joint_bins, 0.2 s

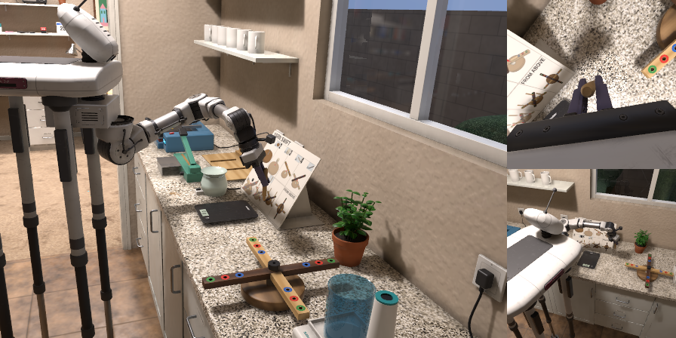R joints -39 109 81 109 91 77 -56, 763 -176 1094, 42 -13 -90, -30 -95 0, 14. Torso joints 669. Base. Camera 598 -1591 1626, 8 94 -33, 100 -7 4

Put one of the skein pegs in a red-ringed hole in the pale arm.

128 128 128 128 128 128 128 0 128 127 100 111
